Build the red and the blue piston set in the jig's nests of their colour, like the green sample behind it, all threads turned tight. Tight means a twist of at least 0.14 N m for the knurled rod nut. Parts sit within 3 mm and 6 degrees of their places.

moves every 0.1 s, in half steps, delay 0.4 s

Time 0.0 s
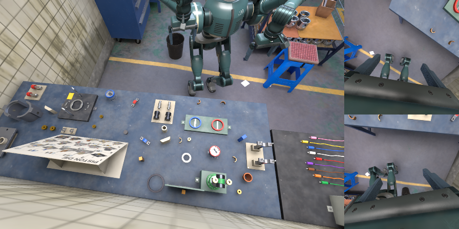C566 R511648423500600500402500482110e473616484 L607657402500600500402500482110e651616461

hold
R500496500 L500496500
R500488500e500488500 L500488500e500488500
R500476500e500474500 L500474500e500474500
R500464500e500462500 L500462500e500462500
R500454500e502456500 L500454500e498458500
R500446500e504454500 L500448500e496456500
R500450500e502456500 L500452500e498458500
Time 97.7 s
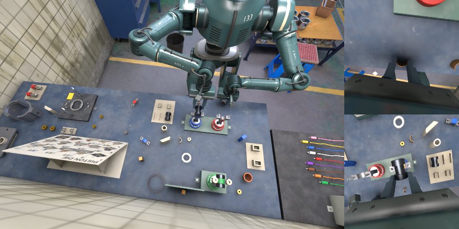C566 R529676336496597475401499513033e465615382 L574715364500600501403500524028e649662364

R500510500
R500510500
R500510500
R500510500
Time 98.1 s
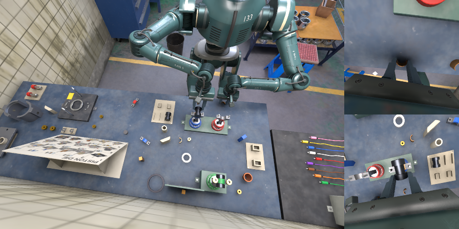C566 R529678336496597475401499513033e465616382 L574715364500600501403500524028e649662364

R500510500
R500510500
R500510500
R500510500
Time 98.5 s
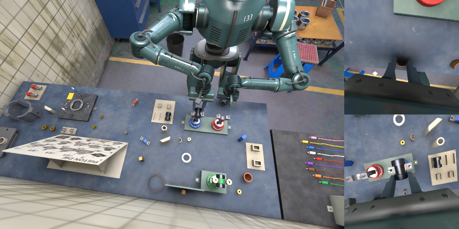C566 R529680336496597475401499513033e465617381 L574715364500600501403500524028e649662364

R500508502
hold
R500498500
hold
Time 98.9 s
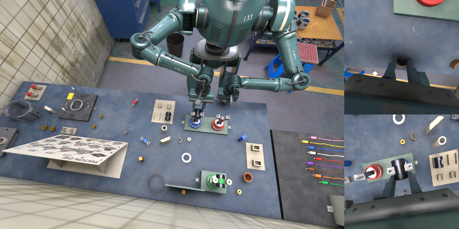C566 R529683336496597475401499513033e465619381 L574715364500600501403500524028e649662364

hold
hold
hold
hold
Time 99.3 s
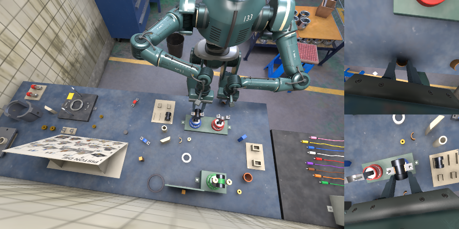C566 R529684336496597475401499513033e465619381 L574715364500600501403500524028e649662364

R500500500500500500513 L502480498
L503460494494500501500
L513438474470498504500
R500498502 L526426452447496509500
R501482506 L530418436427496511500
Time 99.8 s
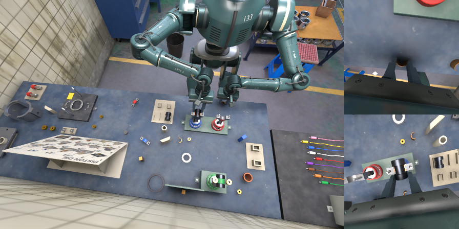C566 R529684336496597475401499513037e465619381 L574714364500600501403500524028e649661363

R499464510 L525414428415496513500
R495462523 L509410426411496515500
R487470538500500500504 L493406428411496517500e497478490
R467490557 L467410434409496517500e463490480
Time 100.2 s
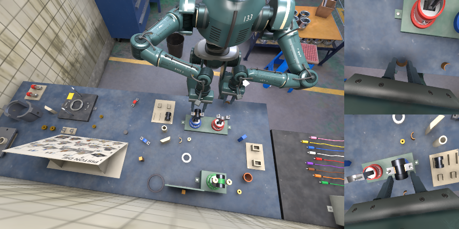C566 R529683336496597475401499513046e465619381 L577702357496597474403502522028e653656362

R444512570 L443418445409498517500e434504476
R422534566 L426444459415498517500e412518477
R408546550500498498500 L424472471425500515500e414534491
R400556523 L443502481449502510500e443550509
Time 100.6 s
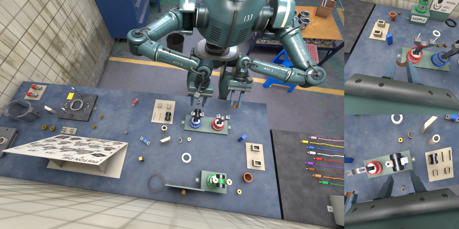C566 R527676342496597475401499513050e462616384 L579683342489561422401504517028e656651362

R399560497 L468520488472502505500e476548517
R406558472 L489520491e494530513
R418552458
R441542461 L500500500500500500500
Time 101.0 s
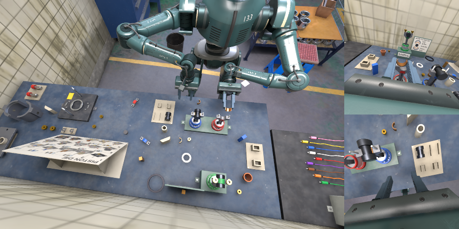C566 R510684354497597474401500513050e448619399 L564674334486508401401501514028e641654358

R464532470 L500500500
R484518484
R495506495
hold
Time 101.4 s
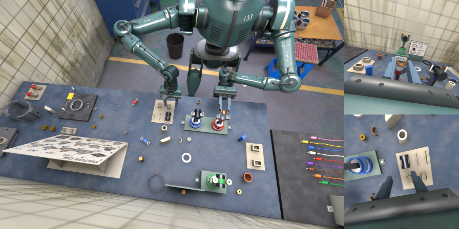C566 R492695348497597474401500513050e441625412 L562676333486501401401501514028e638660360

hold
hold
R502516502 L499512496498498500500e503518510
R502536502500502498500 L499524492e506534519
R502552502 L498530488500496502500e509542525
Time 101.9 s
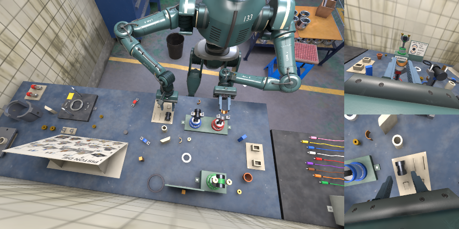C566 R489699345497597474401500513050e441626412 L562676333486501401401501514028e638660360

R500554502 L500526488e507536523
R500548502498502500500 L500522488e504522516
R500540502 L499514490498500500500
R500524500 L499506494
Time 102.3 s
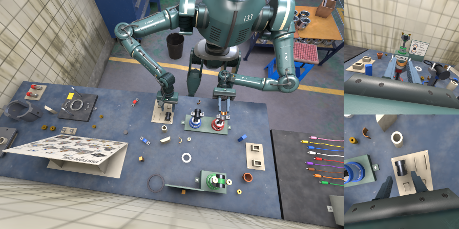C566 R489703346497597474401501514050e441628411 L561680332487500401401501513028e638664362

hold
hold
hold
hold
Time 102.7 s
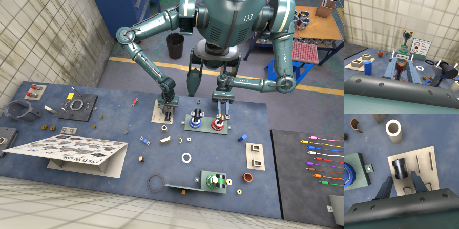C566 R489713346497596474401501515050e442632409 L561683329489499401401500511028e639669365

R500500500500500500472 L500500500500500500510
hold
hold
hold
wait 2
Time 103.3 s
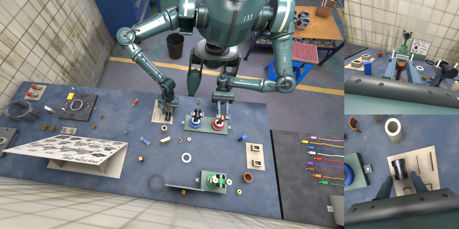C566 R489713346497596473401501514047e442632409 L561683329488500401401500512033e639669365

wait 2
L500502502
L501502510502500500500
L502502518
L502500516
hold
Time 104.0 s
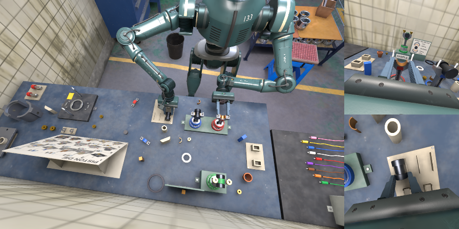C566 R489713346497596473401501515033e442632409 L561683329488499401401500512038e639669365

hold
L500500498500500500476
hold
L500500500
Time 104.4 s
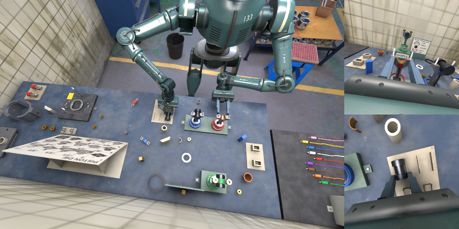C566 R489713346497596473401501515033e442632409 L562684332488500401401500512038e639670366

hold
hold
hold
hold
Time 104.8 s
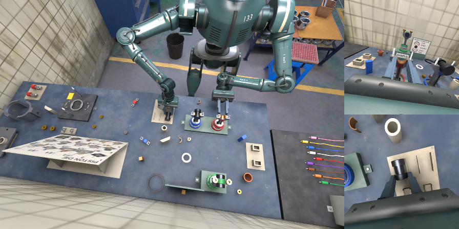C566 R489713346497596473401501515033e442632409 L562684332488500401401500512023e639670366

hold
L500500498
L499504494
L499506490
L498504486
L498502486
L499500490
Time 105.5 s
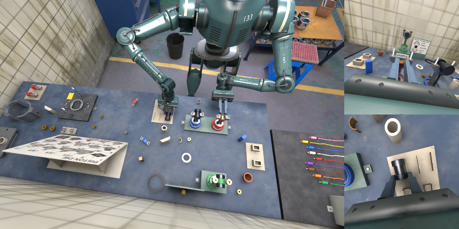C566 R489713346497596473401501515033e442632409 L561684331488500401401500512014e639670366

hold
hold
hold
hold
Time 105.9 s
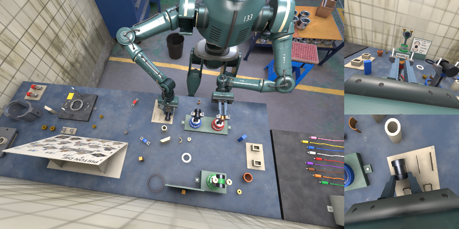C566 R489713346497596473401501515033e442632409 L561685329488500401401500512014e639670366

hold
L502500500
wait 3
R502478500 L502496516
R502456500 L506494530
R501430496e495472509 L510486531502500500500
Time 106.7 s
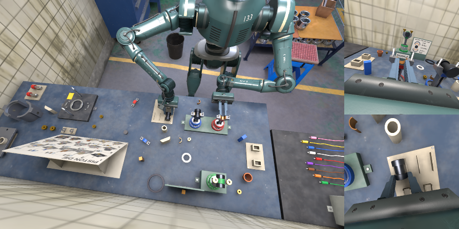C566 R489713346497596473401501515033e442632409 L561685329488500401401500512014e639670366

R503414494e495466507 L519478520510500497500
R510396483 L539472503530500496500
R521390473 L563472492552498493500
R534398465 L575478487565498492500
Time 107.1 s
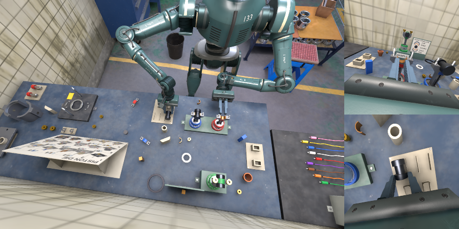C566 R489708346497596474401501514033e442630410 L562684333488501401401500512014e639670366

R541410461e525460457 L575486487569500491500
R551426457 L575492487571500491500
R563438454 L577494488571498491500
R575448454 L577494490573498491500e557446507
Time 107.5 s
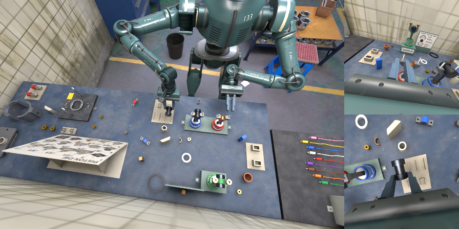C566 R492686342497596474401501514033e442623410 L572678333489527404401500511014e648666366

R589458456 L584492491579498490500e547444506
R604470459 L588488493584498491500e533450504
R615484467500500502500 L590486493584500491500e524444499
R624494478e592484432 L588484493580500492500e520430496
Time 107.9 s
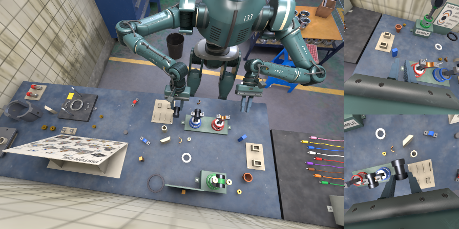C566 R506671332497597474401501514033e452615395 L590676330493575434401501512014e666653368

R626502494e591488442 L574484493556500495500e518434500
R624510507e588496451 L554488493528500496500e517454504
R617516519498498498500e584502459 L530494496510500499500e511478505
R608522529e579504468
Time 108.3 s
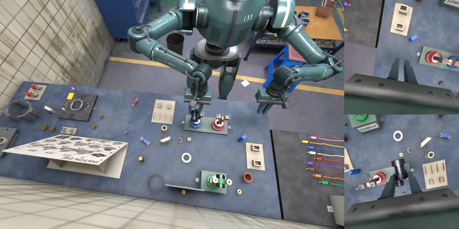C566 R526667325496597475401500514033e464612383 L606673328498598480401501512014e672644369

R580524530
R551522524
R524514513
hold
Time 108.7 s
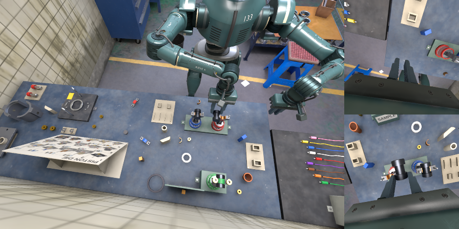C566 R555670328496597474401500514033e488611370 L616671327500600500401500512014e675634369

hold
R500498500
hold
R500502500
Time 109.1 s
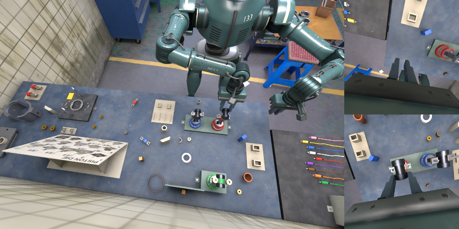C566 R562674332497597474401500514033e493612369 L616671327500600500401500512014e675634369

R500506500
R500510500
R500510500500500502500
R500510500
R500510500
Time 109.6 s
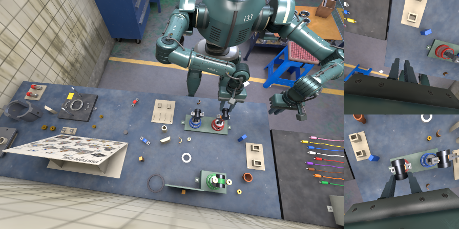C566 R562674332497597474401500514033e493613369 L616671327500600500401500512014e675634369

R498510500
R498510500
R500510500
R500510500
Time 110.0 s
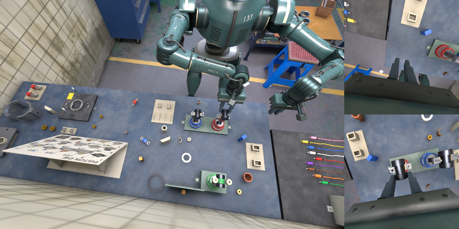C566 R562677332496597475401499514033e494614368 L616671327500600500401500512014e675634369

R500510500
R500510500
R500510500
R500510500
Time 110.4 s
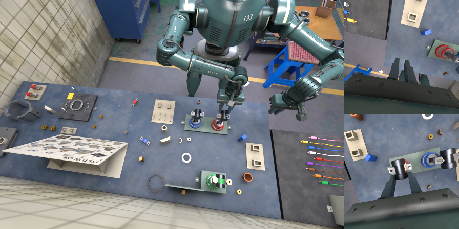C566 R562679331496597475401499514033e494615368 L616671327500600500401500512014e675634369

R500510500
R500510502
R500508502
R500504502
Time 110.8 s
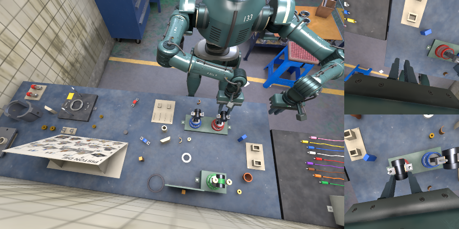C566 R561682331496597475401499514033e494617368 L616671327500600500401500512014e675634369

hold
R500498500
hold
hold
